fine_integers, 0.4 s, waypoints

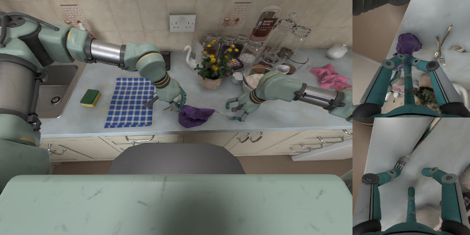R 445 -295 933, 20 14 -97, 98 -2 20, 53, tips 0 -34 146, 30 17 147, -30 18 147. L 413 -11 1023, 0 -37 -93, 42 84 -34, 1, tips 0 3 146, 11 -4 148, -2 -11 142. Base. Head 0 60. Camera 91 -1 1483, 50 0 -87, 0 -100 0
44514,-29513,93338,21750,21690,3730,5305,0,-3439,14635,3011,1709,14660,-2977,1755,14694,41344,-1124,102310,6531,29392,-5672,147,0,308,14553,1080,-426,14817,-229,-1128,14223,0,0,0,-20,10459

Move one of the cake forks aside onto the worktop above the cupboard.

44459,-29636,92783,21696,21639,3790,5754,0,-4103,14816,3036,1651,14652,-2965,1755,14699,41245,42,102595,6848,29335,-5606,4459,0,-2854,12014,-3095,1824,10556,2398,1395,11342,-12,4,2,-22,10459
